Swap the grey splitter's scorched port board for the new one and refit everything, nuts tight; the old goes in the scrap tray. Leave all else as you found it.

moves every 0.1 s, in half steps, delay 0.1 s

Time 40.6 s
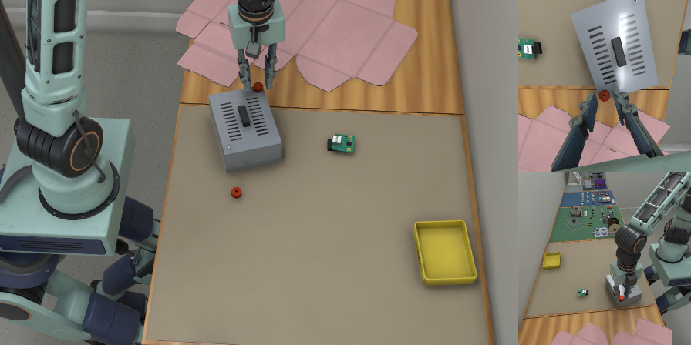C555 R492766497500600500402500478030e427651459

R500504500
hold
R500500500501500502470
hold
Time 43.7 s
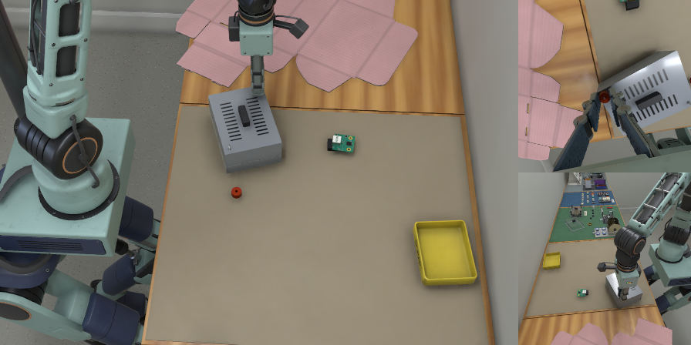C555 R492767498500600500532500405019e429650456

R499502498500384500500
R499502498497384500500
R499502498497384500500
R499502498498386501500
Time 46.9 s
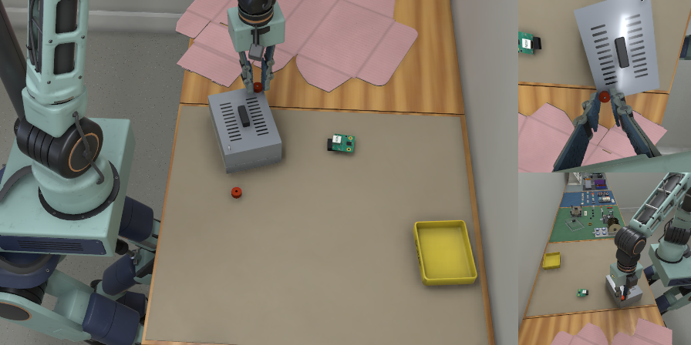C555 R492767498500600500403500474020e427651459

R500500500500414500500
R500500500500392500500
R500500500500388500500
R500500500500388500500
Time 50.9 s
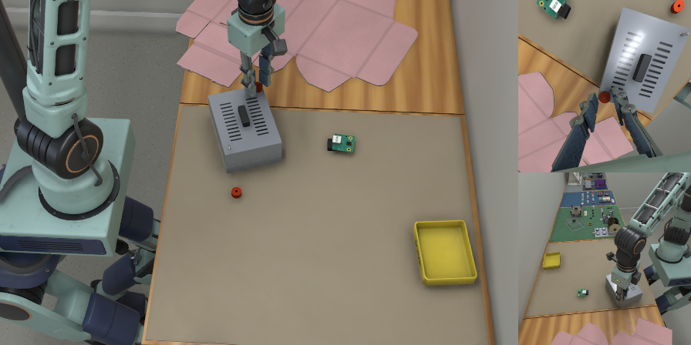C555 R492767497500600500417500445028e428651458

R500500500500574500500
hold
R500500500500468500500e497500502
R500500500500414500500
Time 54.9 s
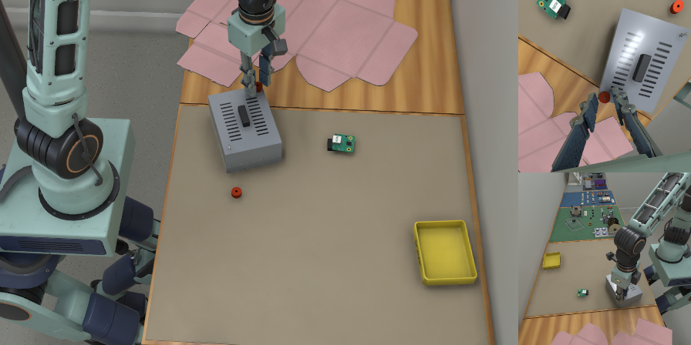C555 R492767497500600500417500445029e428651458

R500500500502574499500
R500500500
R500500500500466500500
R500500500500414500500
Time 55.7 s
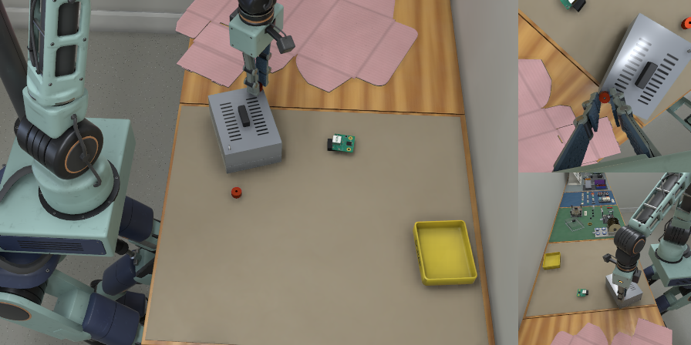C555 R492767498500600500463500407019e429651457

R500498500500386500500
R500498500498386501500
R500498500498388501500
R500500500500388500500
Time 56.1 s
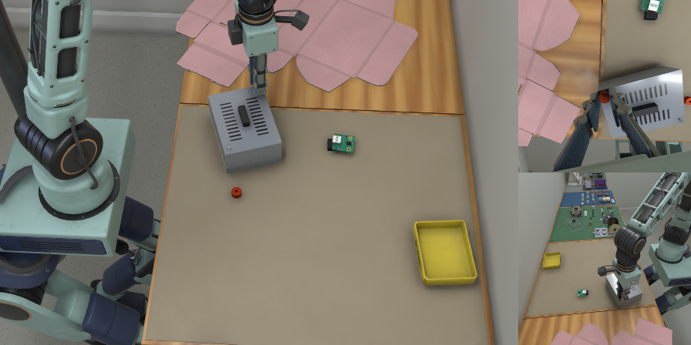C555 R492767498500600500545500411019e430650455

R500498500500388500500e500498500
R500498500500388500500
R500498500499386498500
R500500500499388498500
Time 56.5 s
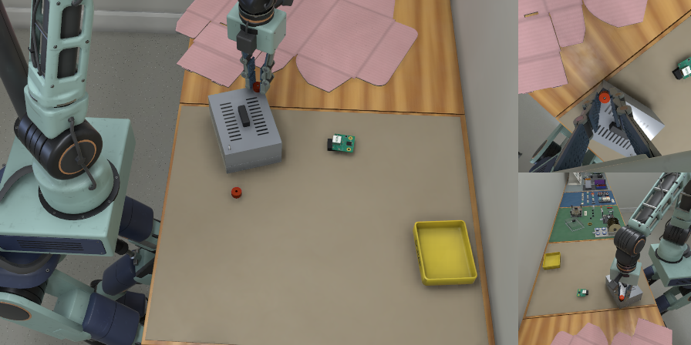C555 R492767498500600500597500475019e430650455

R500500500500388500500
R500498500500388500500
R500500500499388498500
R500500500499394498500
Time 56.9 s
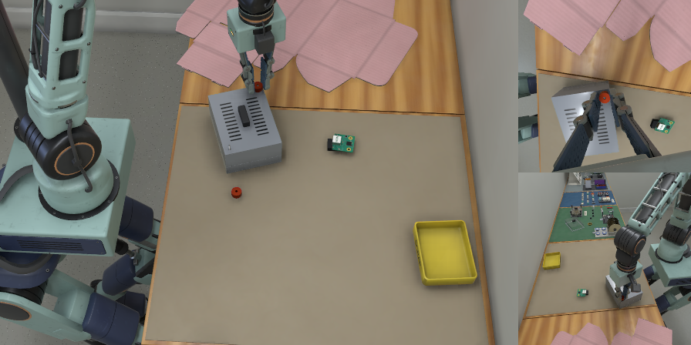C555 R492767498500600500583500555019e431650453

R500500500500426500500
R500500500500462500500
R500500500500486500500
hold
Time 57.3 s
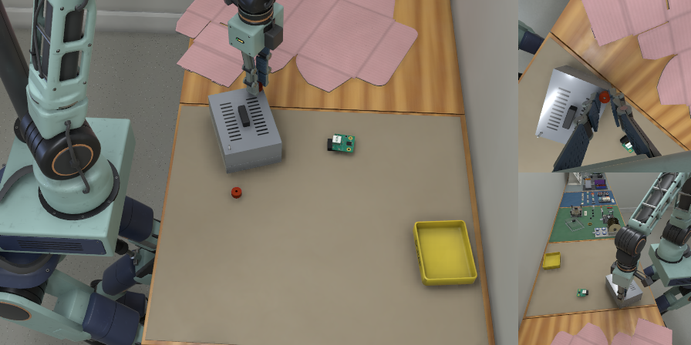C555 R492766498500600500558500581019e432650452

hold
R500500500500546500510
R500500500500594500509
R500500500500612500500
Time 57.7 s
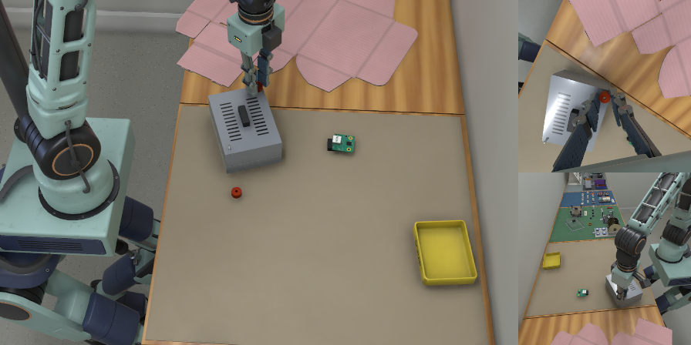C555 R492766498500600500588500548028e431650453

R500500500500612500500
R500500500500612500500
R500500500500612500500
R500500500502612499500
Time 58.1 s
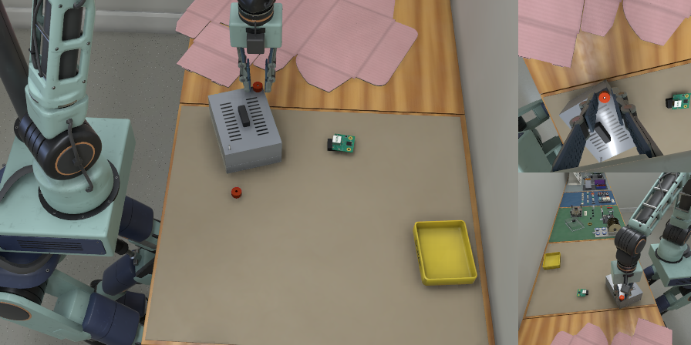C555 R492766498500600500594500467028e431650454

R500500500502612499500e490500510
R500500500501612502500
R500500500501614502500
R502500499500614500500
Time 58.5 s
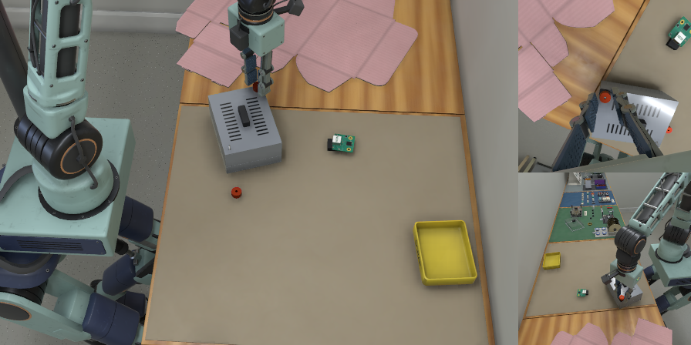C555 R492766498500600500547500412028e429650456

R500500500500612500500
R500500500500612500500
R500500500500614500500
R498500501500612500500
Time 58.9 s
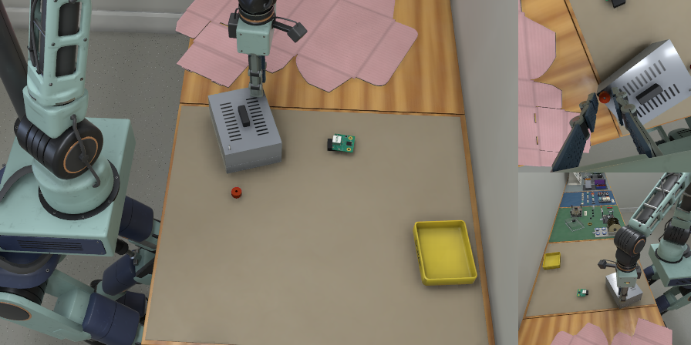C555 R492766497500600500465500406028e429650457

R500500500500612500500
R500500500500612500500
R500500500500606500472
R500500500502574499500
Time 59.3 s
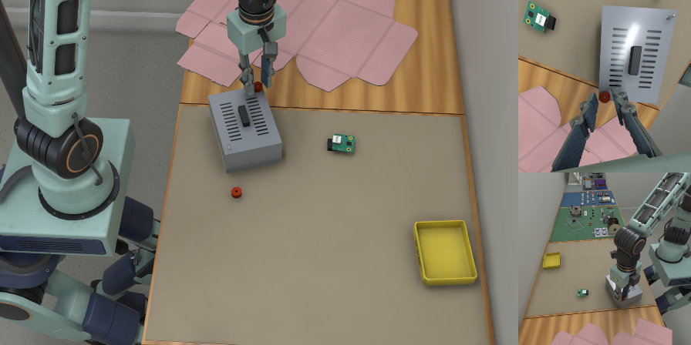C555 R492766498500600500407500462026e428651458

hold
R499500498500466500500
R500498500498414501500
R500498500500392500500
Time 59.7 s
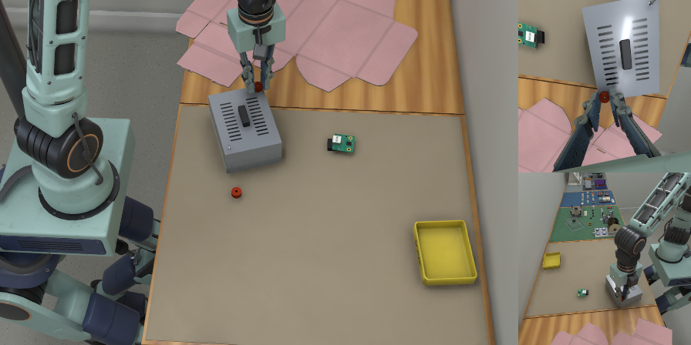C555 R492767498500600500422500438018e428650458

R500498500500388500500
R500498500500388500500e500500500
R500498500500388500500
R500498500500388500500
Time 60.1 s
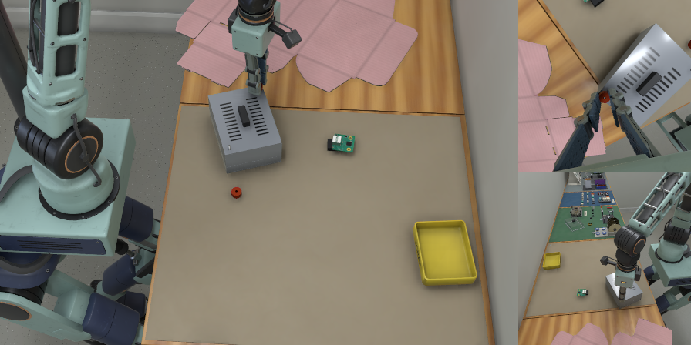C555 R492766498500600500483500401018e429650457

R500498500500386500500
R500498500500388500500
R500498500499388498500
R500498500499388498500
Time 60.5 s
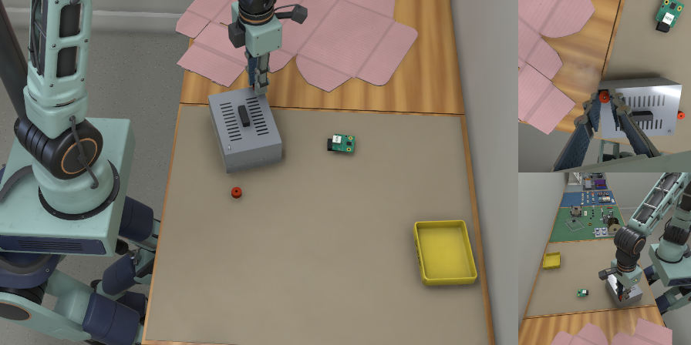C555 R492766498500600500563500422018e430650455

R500498500500388500500
R500498500500388500500
R500498500500388500500
R500498500500388500500
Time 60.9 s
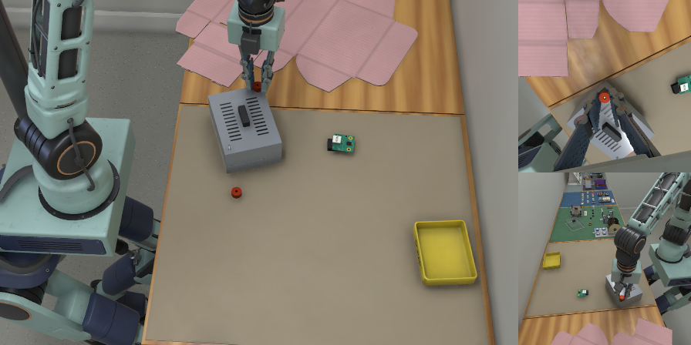C555 R492766497500600500600500496018e431650454

R500498500499388498500
R500498500499386498500
R500498500500394500500
R500498500500428500500
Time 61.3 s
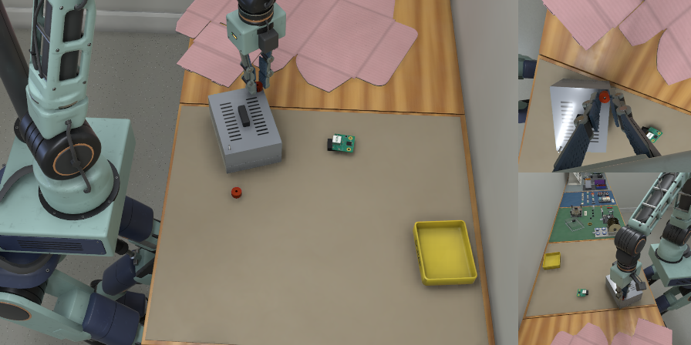C555 R492766498500600500571500571018e432650453

R500498500500472500510
R500500500500532500500
R500500500500584500500
R500500500500608500500
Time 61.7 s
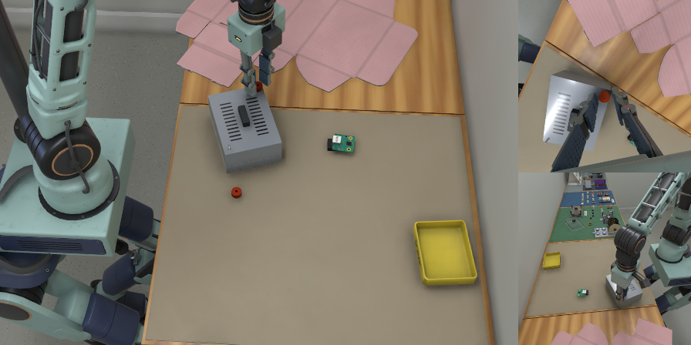C555 R492766498500600500587500549028e432650453

R499500498500614500500
R499500498500612500500e491500512
R500500500500614500500
R500500503500612500500
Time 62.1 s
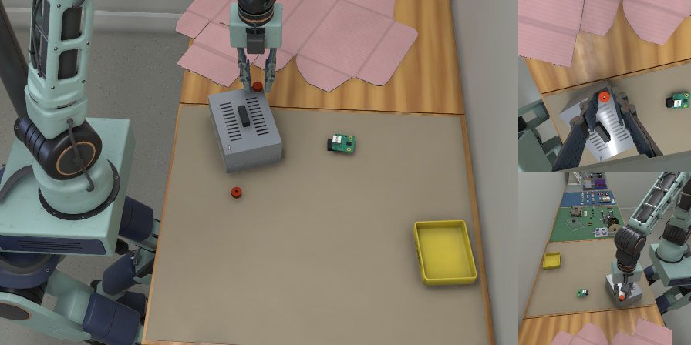C555 R492766498500600500597500477028e430650455

R500500500500612500500
R500500500500614500500
R500500500502614499500
R500502500502614499500
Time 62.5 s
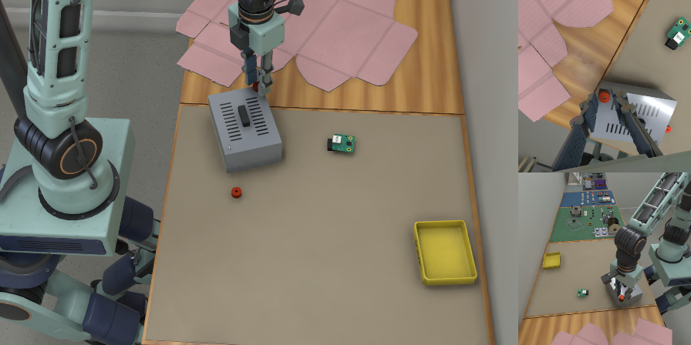C555 R492766498500600500547500412028e429650456

R499500498501612502500
R500500500501612502500
R500500500500614500500
R500500500500614500500
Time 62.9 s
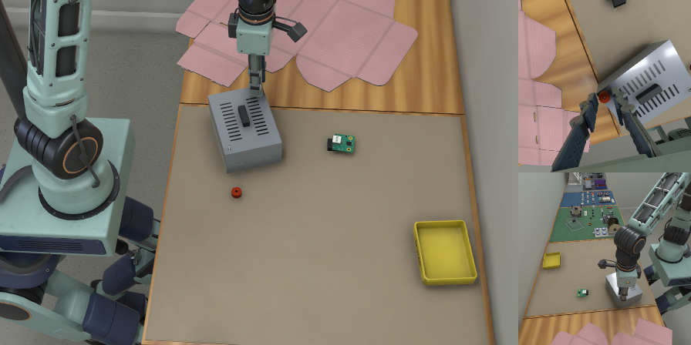C555 R492766497500600500466500406028e429650457

R500500500500614500500
R500500500500612500500
R500500500500606500472e491502512
R500500500500574500500
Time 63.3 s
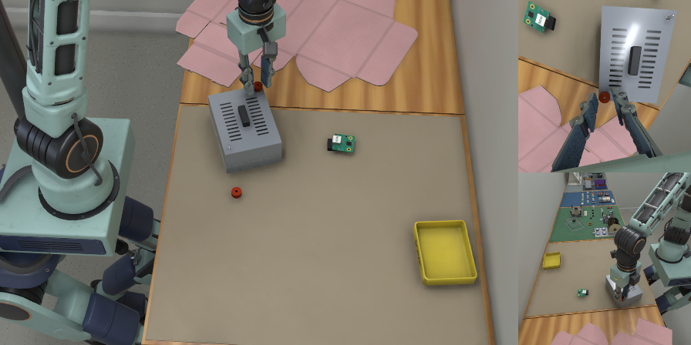C555 R492766497500600500405500468026e427651459

hold
R500500500500466500500
R500500500500414500500
R500500500500392500500
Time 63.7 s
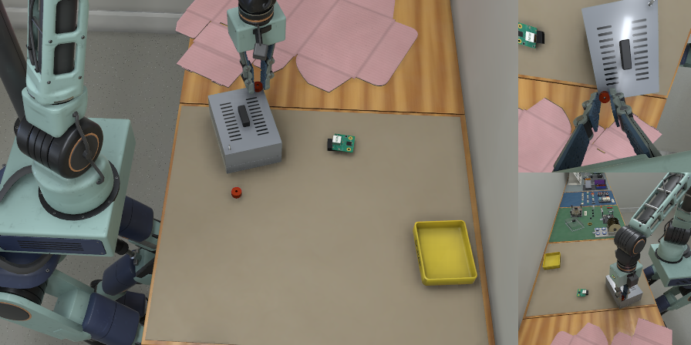C555 R492766498500600500415500447019e428651458

R500500500500386500500
R500500500500388500500
R500500500500386500500
R500500500500388500500
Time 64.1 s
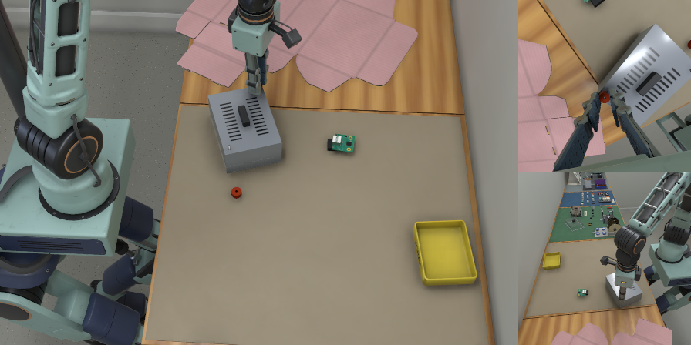C555 R492766498500600500494500400019e429650457

R500500500500388500500
R500500500500386500500
R500500500500388500500
R500500500500388500500
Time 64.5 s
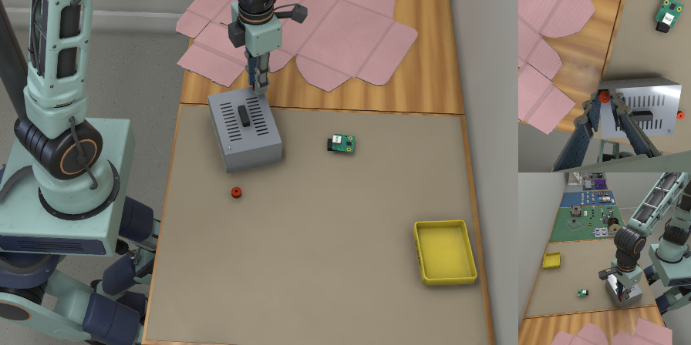C555 R492766498500600500563500422019e430650455

R500500500500386500500
R500500500500386500500
R500500500500388500500
R500500500500388500500
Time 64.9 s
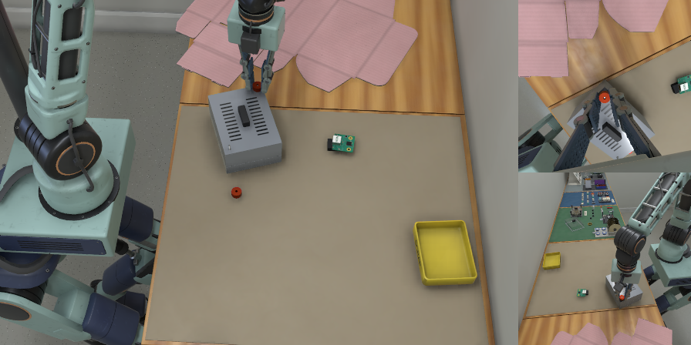C555 R492766498500600500600500505019e431650454

R500500500500386500500e500498500
R500500500500386500500
R500500500499394498500
R500500500499426498500
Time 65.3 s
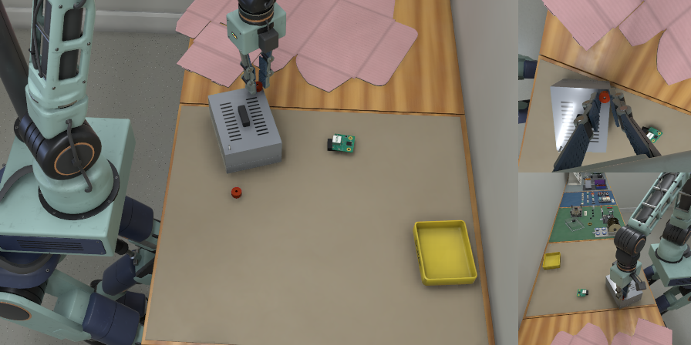C555 R492766498500600500571500571019e431650453

R500500500500464500500
R500500500500486500500
hold
R500500500500500500500
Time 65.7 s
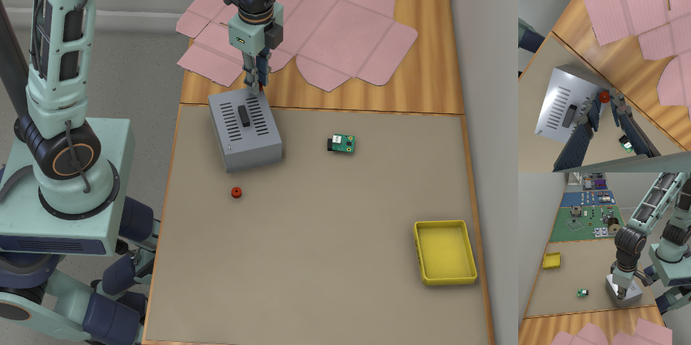C555 R492766498500600500558500582019e431650453

hold
hold
R500496500
R500492500
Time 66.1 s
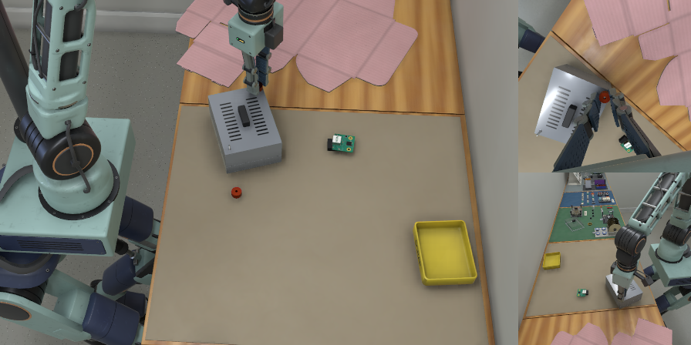C555 R492766498500600500558500582019e431650453

hold
hold
hold
R502486499
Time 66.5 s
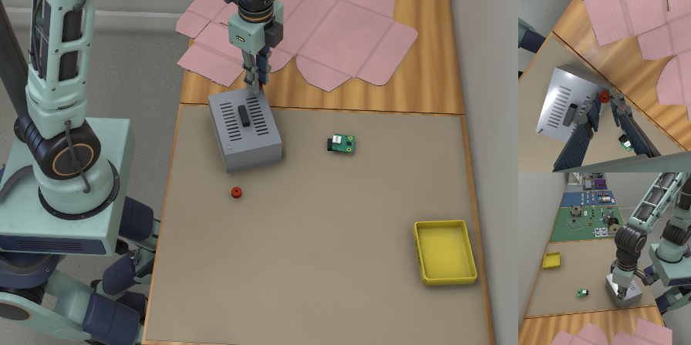C555 R492765498500600500558500581019e431650452

R505474496500502500500
R521474487500510500500
R542488476500518500500
R561516468500524500500
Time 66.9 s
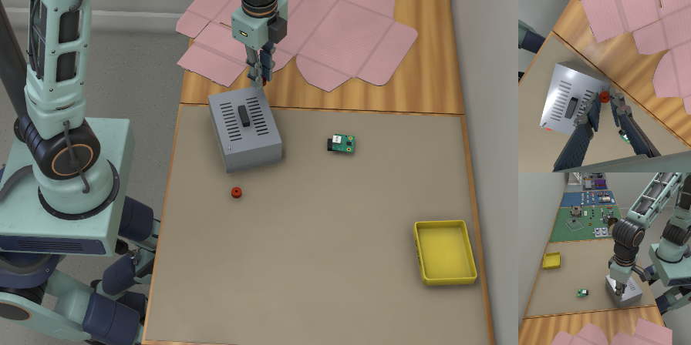C555 R496761495500600500564500577018e431650452

R572540462500528500500
R569560462500528500500
R561570465500524500500
R550570473500520497500
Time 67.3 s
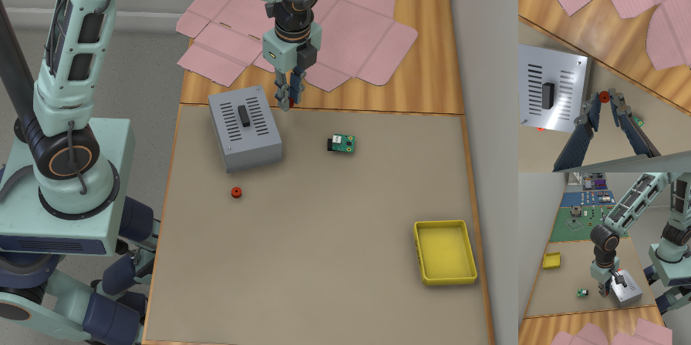C555 R511772487499600500577501563018e444655455

R537566480500514497500
R522548489500508497500
R508528497
R502512499
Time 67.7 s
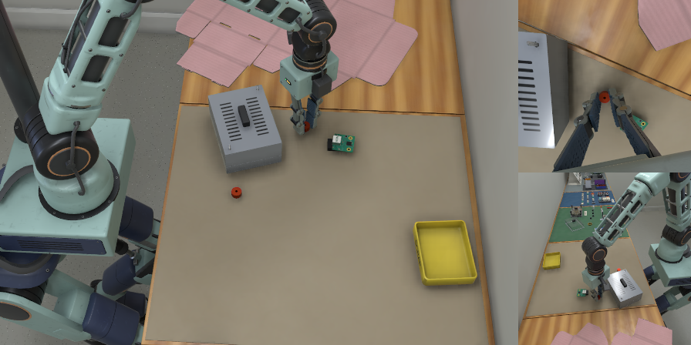C555 R516784484500600500582500557018e452659457

hold
hold
R497500500500500500512
hold
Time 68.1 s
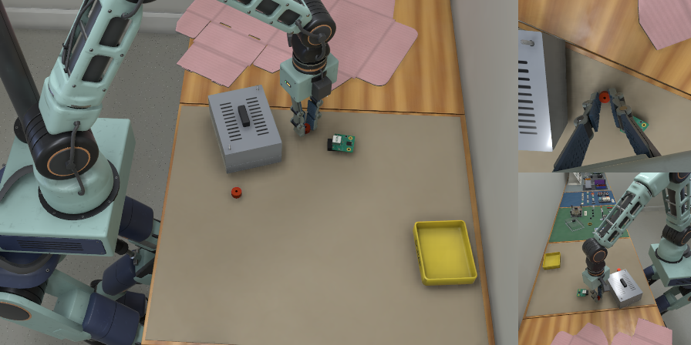C555 R516784484500600500582500557020e452659457

R500500500
hold
hold
hold
R497476500
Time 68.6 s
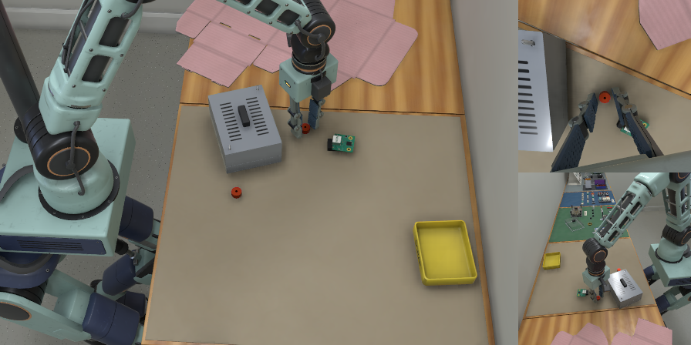C555 R516784484500600500582500557030e452659457

R490450500500504500496
R472426496500510500500
R453420490498514501500
R433426487498520501500
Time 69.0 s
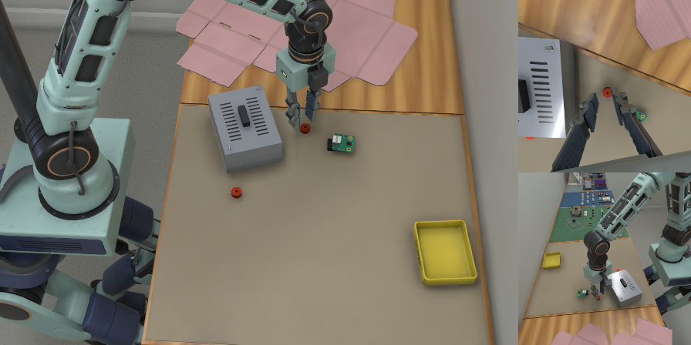C555 R512772483500600500585500553026e441653453

R422444488500524500500
R411462486501528502500
R408478486500528503500
R425490488500524503500
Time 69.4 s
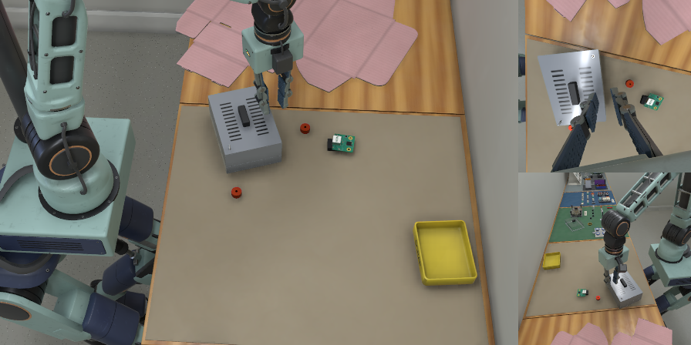C555 R494761480501600500593499537026e423648445

R447496492500516503500
R474498495500508503500
R492500499
hold
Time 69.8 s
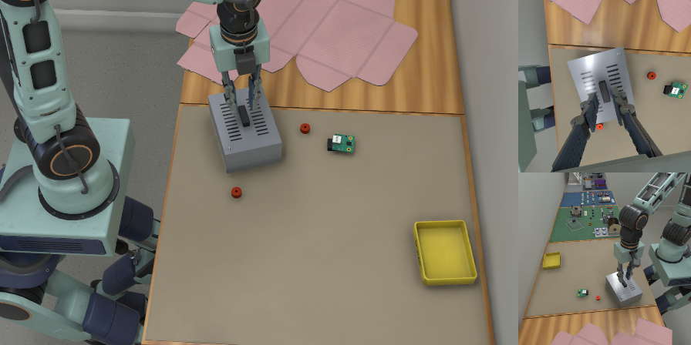C555 R485760479500600500596500527026e417647442

hold
R503520500500500500500
R503540500
R500538500
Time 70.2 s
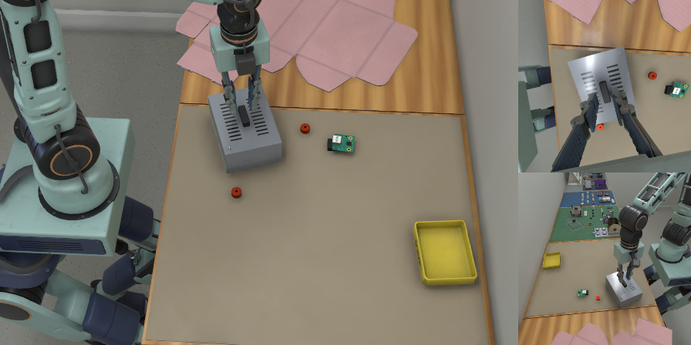C555 R485763479500600500596500527026e420647443

R500524500
R500512500
hold
hold
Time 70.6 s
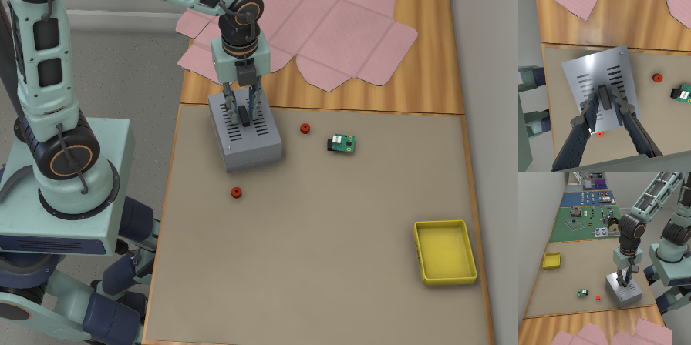C555 R485767479500600500596500527026e421647444

R500498500500500500474
hold
hold
hold
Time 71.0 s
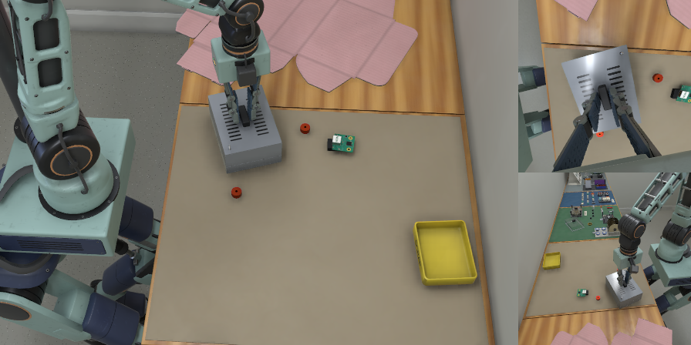C555 R485767479500600500596500527014e421647444

hold
hold
hold
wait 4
Re495500506
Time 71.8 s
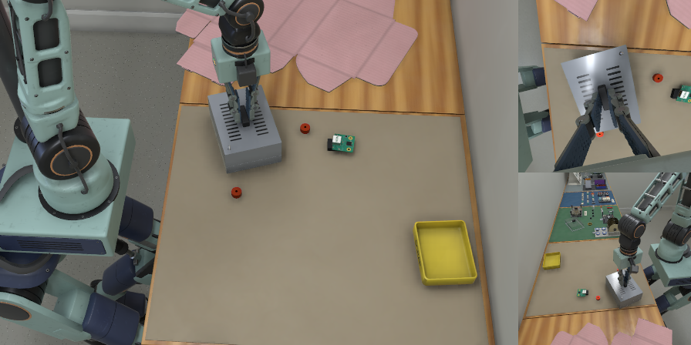C555 R485767479500600500596500527014e421647444

hold
hold
hold
Re496500508
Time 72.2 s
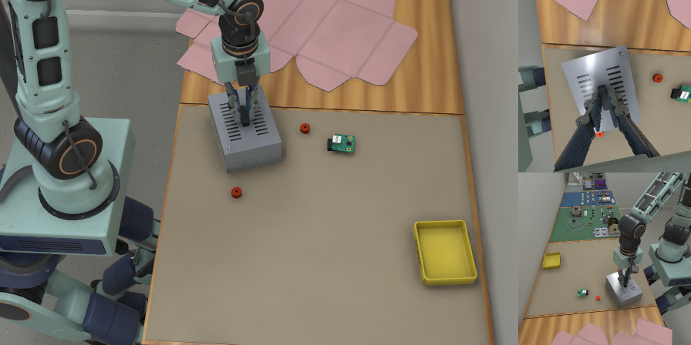C555 R485767479500600500596500527014e421647445

hold
R498494501
R500480500
R500456500
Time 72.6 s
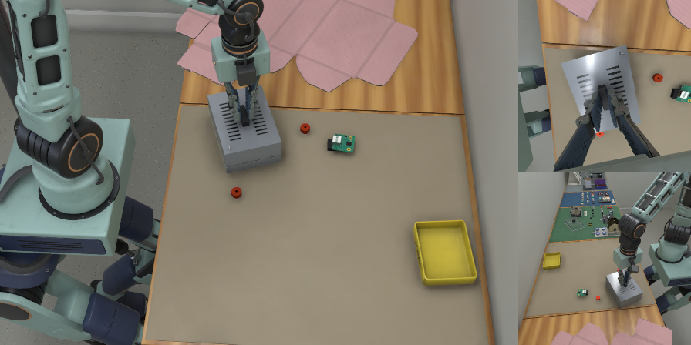C555 R485765479500600500596500527014e419647445

R500430500
R499422488
R495440466e475498449
R492466439
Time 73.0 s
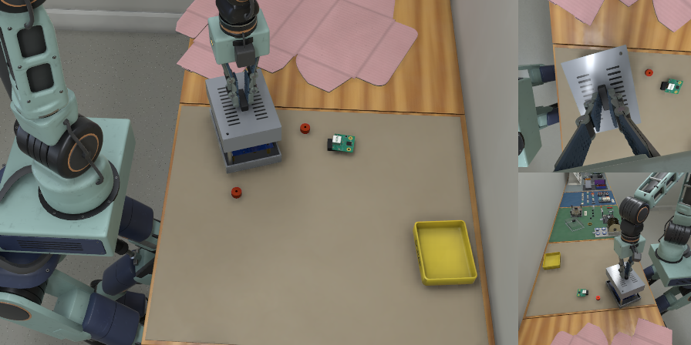C555 R484750474500600500596500527014e414646436

R488486412
R485496399
R486500396
R486504396
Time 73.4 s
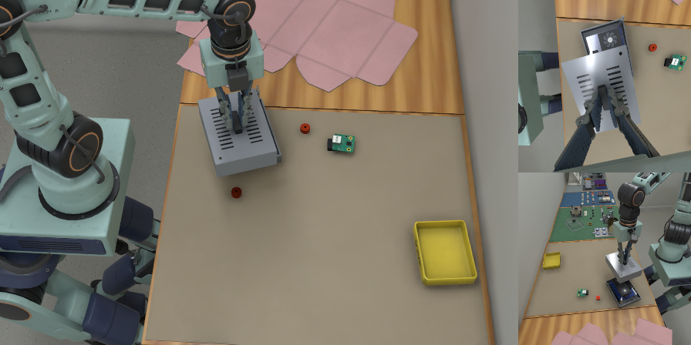C555 R482749455500600501596500527014e406648423

R486506396
R486514396e469512461
R487526398497502500500e475512469
R488538402
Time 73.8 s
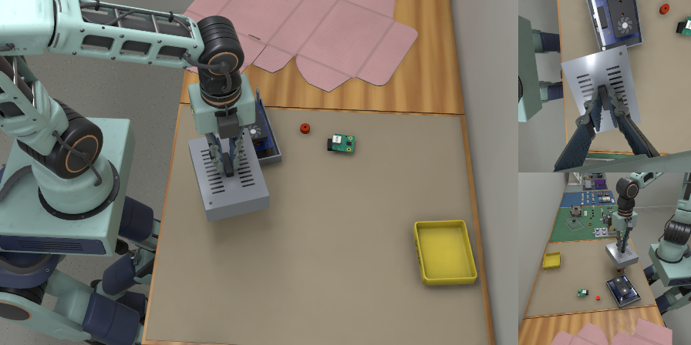C555 R479753433500600501596500526014e399650414

R487544405
R489548407
R489550407
R489550414
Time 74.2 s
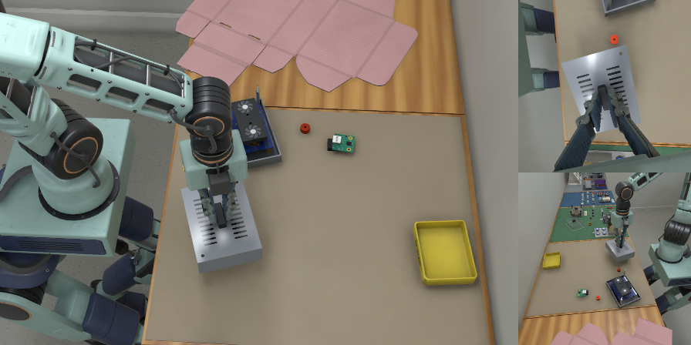C555 R476763413500600501597500526014e399650414

R490550428e534494512
R494544452e537494510
R499532476
R501516492
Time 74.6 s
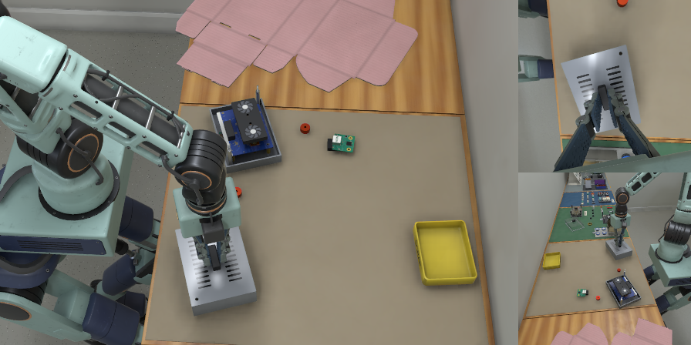C555 R474773402500600500597500526014e406649415

hold
R502500499
hold
hold
